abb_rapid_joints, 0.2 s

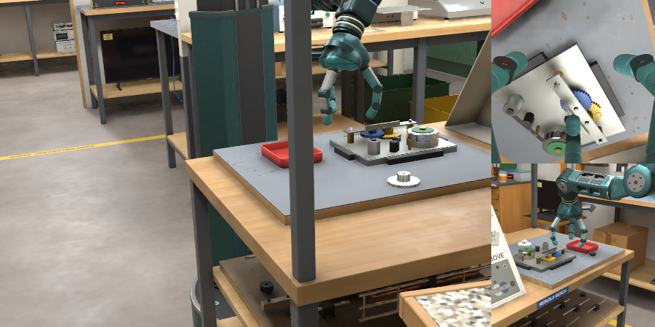R joints 30 8 85 -36 -75 -114, 372 -246 92, 0 -1 -100, 5 100 -1, 94, tips 0 -60 153, 47 27 153, -45 26 153. Torso joints 823. Base. Camera 1034 -1368 411, -61 73 -31, 78 63 -5
MoveAbsJ [30.4,7.5,85.4,-36.4,-74.7,-113.6], vmax, fine, tool0;
g_MoveTo 94.1;
Set_thumb [0.0,-59.7,152.9];
Set_index [46.9,27.1,152.9];
Set_middle [-45.3,26.1,152.8];
Set_torso [822.8];
Set_base [0.0,0.0,0.0];

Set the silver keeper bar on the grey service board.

MoveAbsJ [28.3,9.0,83.4,-37.0,-75.6,-111.5], vmax, fine, tool0;
g_MoveTo 75.2;
Set_thumb [0.0,-51.7,152.9];
Set_index [36.8,21.0,150.4];
Set_middle [-35.3,20.2,147.8];
